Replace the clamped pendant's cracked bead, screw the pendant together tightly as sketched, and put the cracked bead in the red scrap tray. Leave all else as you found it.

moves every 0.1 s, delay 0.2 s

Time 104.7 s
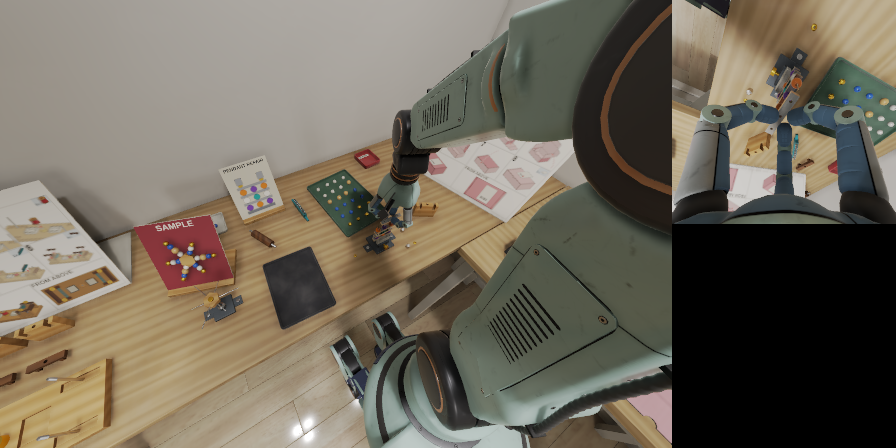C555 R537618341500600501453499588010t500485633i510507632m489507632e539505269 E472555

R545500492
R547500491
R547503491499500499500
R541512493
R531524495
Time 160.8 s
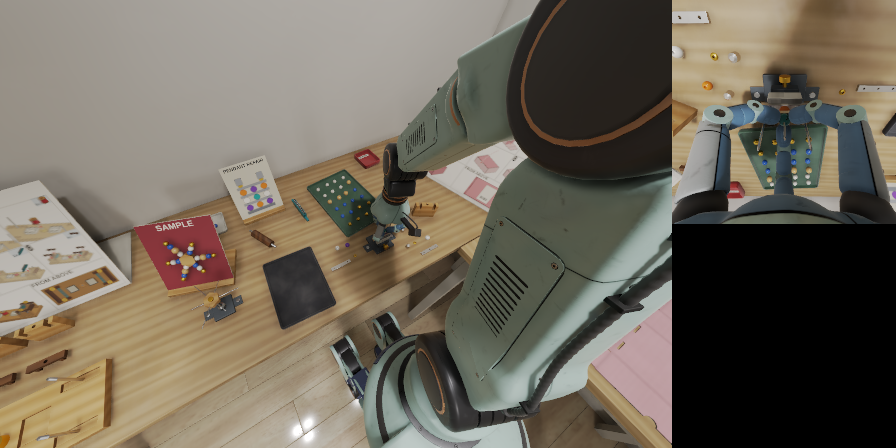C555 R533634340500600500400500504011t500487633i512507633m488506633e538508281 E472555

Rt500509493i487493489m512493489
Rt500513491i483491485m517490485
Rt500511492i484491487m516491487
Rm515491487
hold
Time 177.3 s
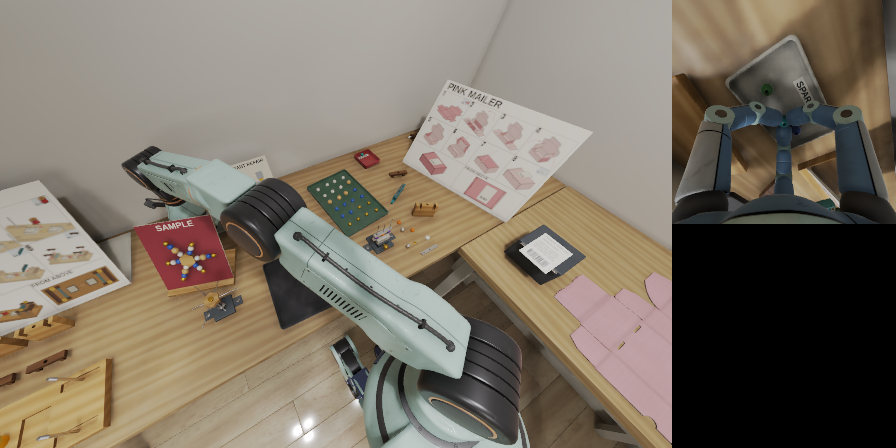C555 R394644349494600504553500585007t500489631i510506631m490506631e473569304 E472555

R516457501500483500500
R519454500500483499500
R522452500499482499500
R524454501499482500500
R528459502500482500500
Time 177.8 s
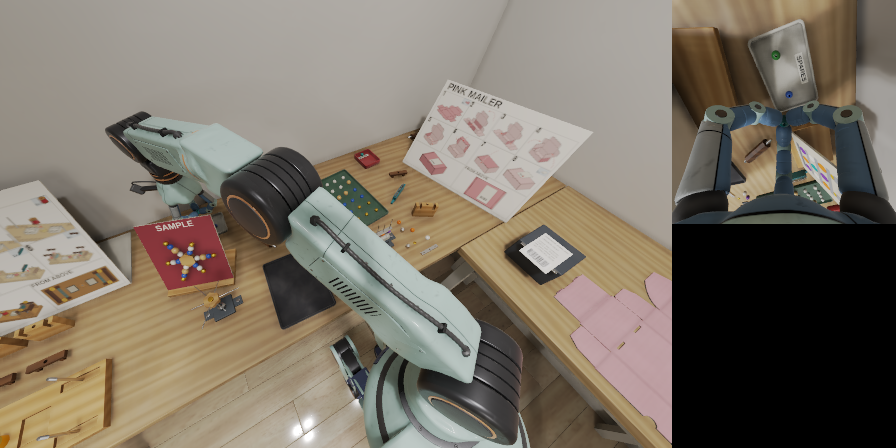C555 R403621349493600502528500596007t500489631i510506631m490506631e482550302 E472555

R532466501500482499500
R538475501499482499500
R544485501499482499500
R548495501500482499500
R551500501500482499500
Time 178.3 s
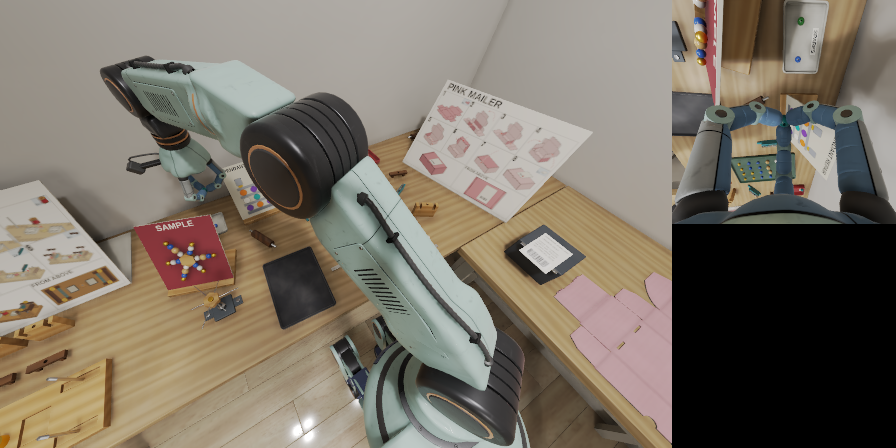C555 R420603350493600499494500600007t500489631i510506631m490506631e497532299 E472555

R552503500500482499500
R552504500499482499500
R553505500499482499500
R552505500500482500500
R552506499500482500500
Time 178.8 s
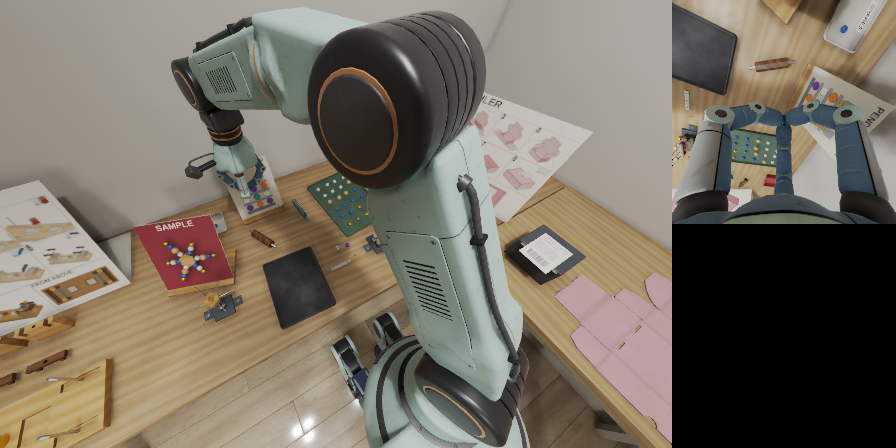C555 R448604351493600497461500592007t500489631i510506631m490506631e515519294 E472555

R552506498500482499500
R552506498500482499500
R552506498500482499500
R552507497500482499500
R552507496499482499500
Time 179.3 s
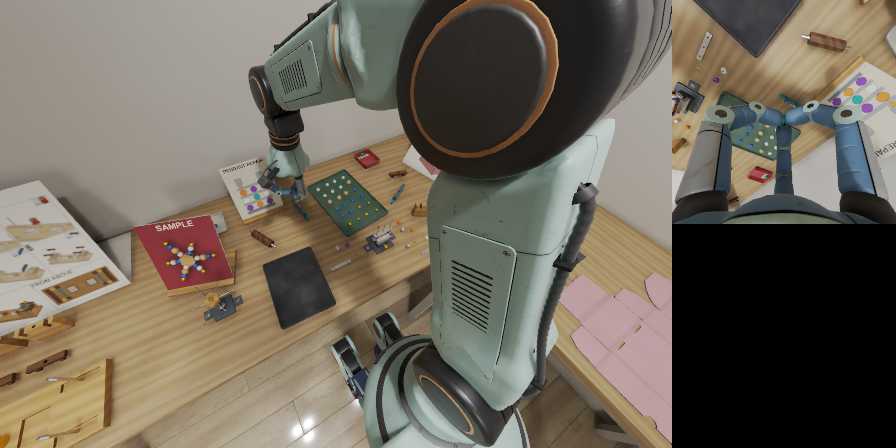C555 R476607350494600496433499574007t500489631i510506631m490506631e528511286 E472555

R551507496499482499500
R551508495500481499500
R551509493500481499500
R550509492500482499500
R547509490500482499500
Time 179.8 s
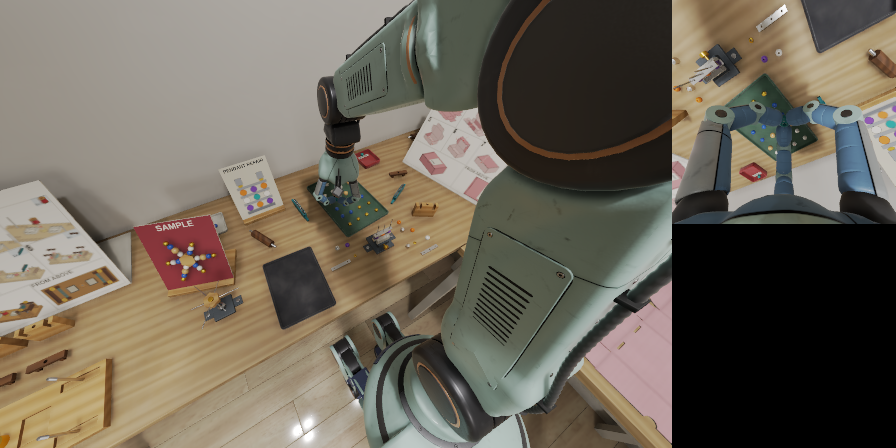C555 R504611348496600494412499547007t500489631i510506631m490506631e536508279 E472555

R543509489500482499500
R537509489500482498500
R530509490500483498500
R521511492500486499500
R513511494500490500500
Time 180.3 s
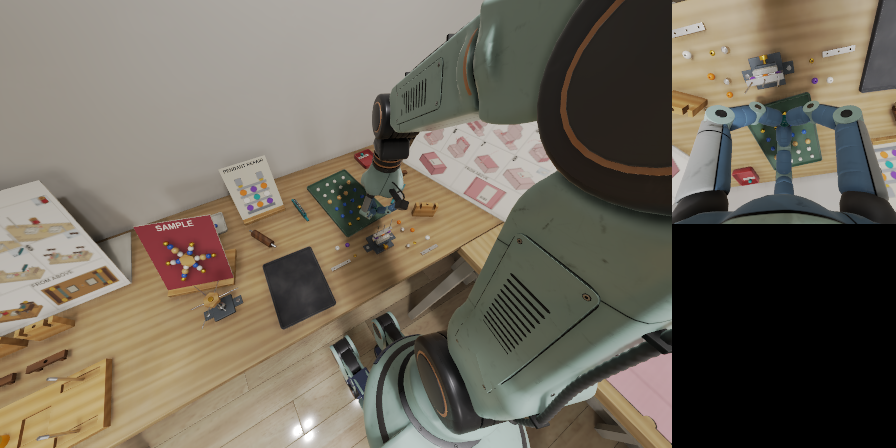C555 R527616342499600493401500516007t500489631i510506631m490506631e539506274 E472555

R506510497500494499500m514491488
R502507500
hold
R500501500
hold
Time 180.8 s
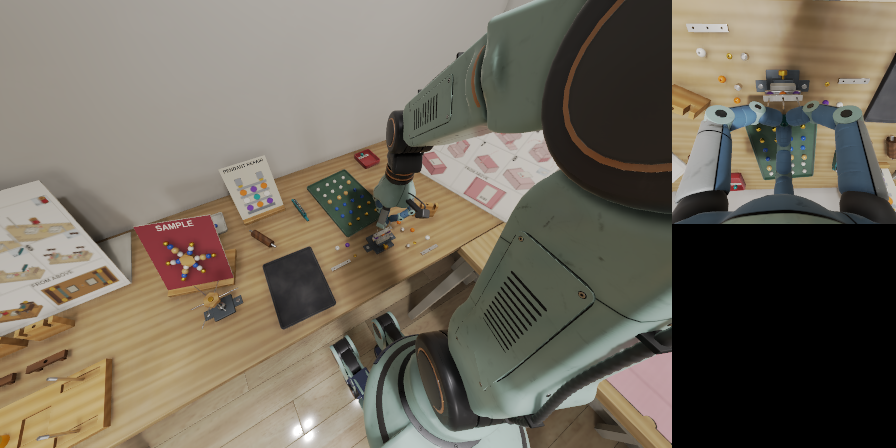C555 R533621340500600493400500503007t500489631i510506631m490505631e539506275 E472555

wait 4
R500501500
R500502500
R500503500
R499504500
R499506500
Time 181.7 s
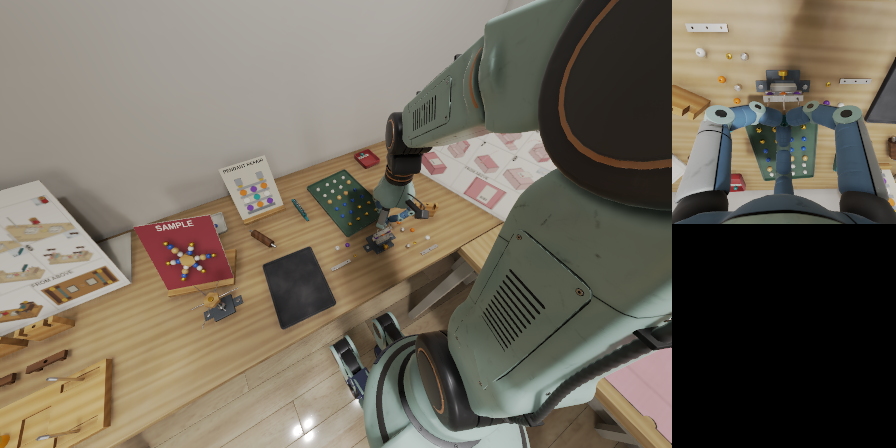C555 R533622340500600493400501503007t500489631i510506631m490505631e539506275 E472555

R500508500
R500508500
R500507500
R500505500
R500505500
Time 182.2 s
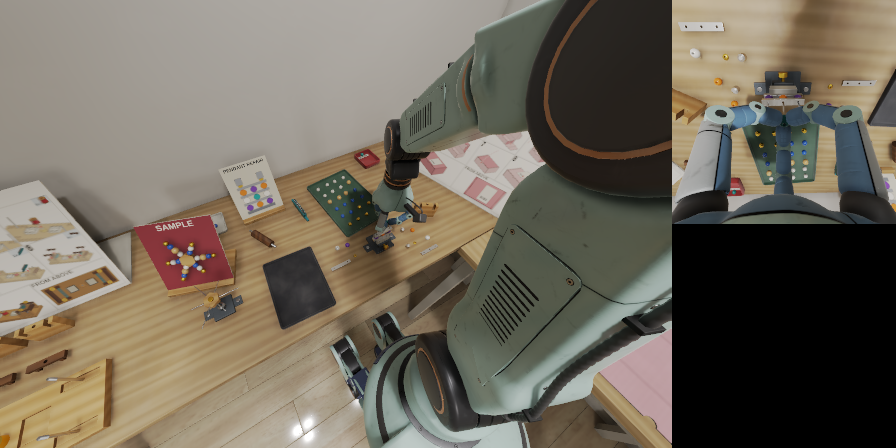C555 R532625340500600493400501503007t500489631i510506631m490505631e538507278 E472555

R500507500
R500511500
R500513500
R500513500
R500512500
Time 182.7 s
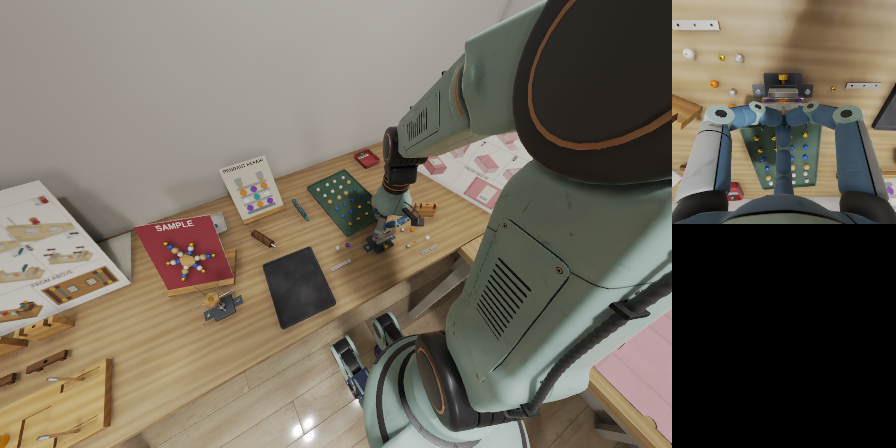C555 R532630340500600493400501503007t500489631i510506631m490505631e538508281 E472555

R500509500
R500505500
hold
hold
hold
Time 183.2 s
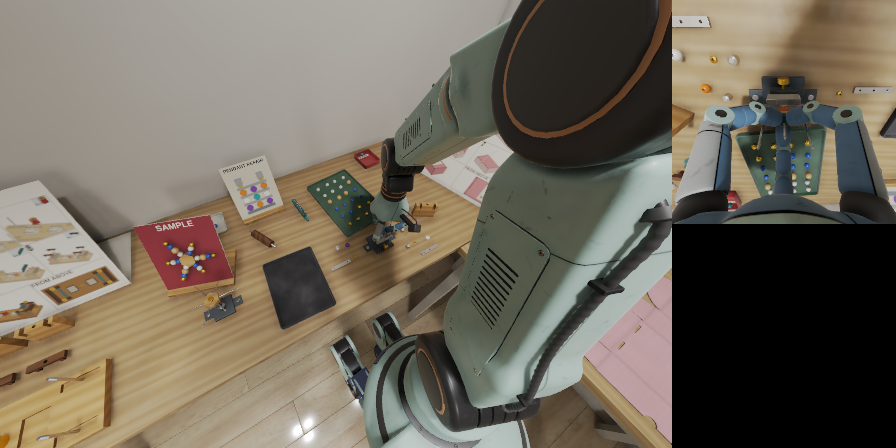C555 R532635340500600493400501503007t500489631i510506631m490505631e537509284 E472555

Rt500505496i492495494m508495494
Rt500500499i499500500m501500500
Rt500498500i502501500m498501500
Rt500496500i503502500m497502500
Ri503502500m497502500
Ri502501500m498501500
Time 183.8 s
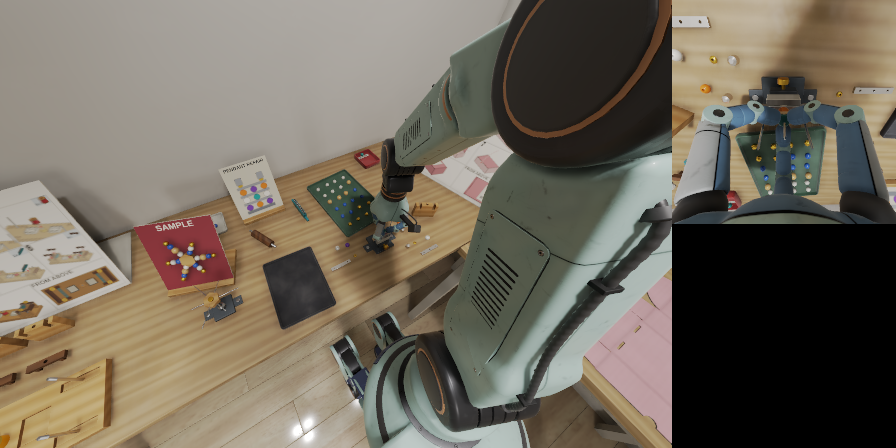C555 R533634340500600493400501503012t500486631i512507632m487506632e537509284 E472555

Rt500498500i502501500m498501500
Ri502501500m499501500
Rt500498501
Ri501501501m499501501
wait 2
R500495500
R500490500
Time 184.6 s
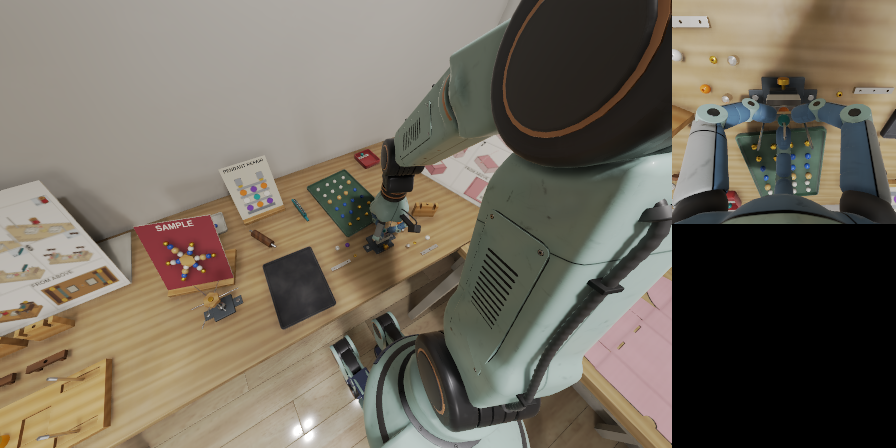C555 R533634340500600493400501503020t500482632i515509633m485508632e537509284 E472555

R500487500
R500485501
R500485501
R500486500
R500485500
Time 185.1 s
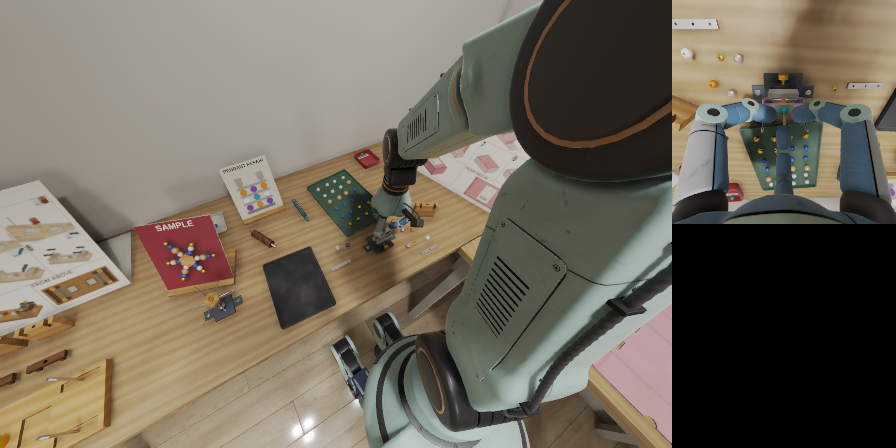C555 R533628340500600493400501503020t500482632i515509633m484509633e538507279 E472555

R501485500
R506486500500501500500
R513488501500502500500
R521493502501503500500
R527498503502505500500
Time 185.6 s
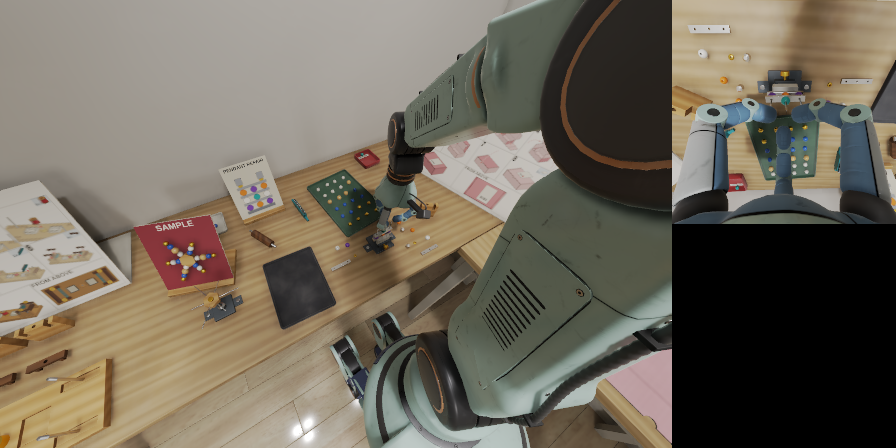C555 R535620340500600494400500505020t500482632i515509633m484509633e539506274 E472555

R535500503502506500500
R542500503502505500500
R545500504502505499500
R545501504502506499500
R540507503502506499500
